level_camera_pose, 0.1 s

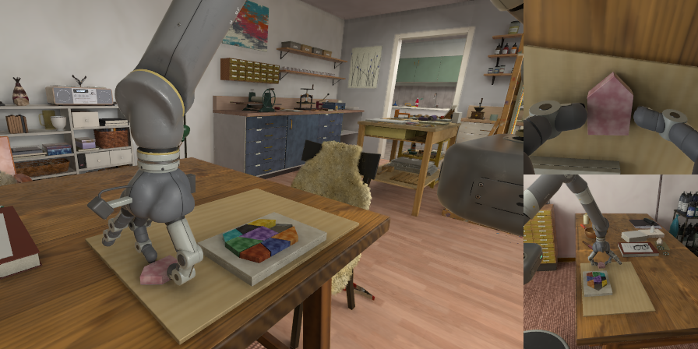R -157 287 426, -3 100 3, -78 -4 62, 45, tips 0 -35 158, 30 125 157, 0 33 161, -30 124 157. Camera 1070, 1 27 96, 100 -4 0
R461572357497600503422496562045t500500500i500500500m500500500r500500500

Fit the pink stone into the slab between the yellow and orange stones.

R461572357497600503422496562041t500502500i500500501m500495499
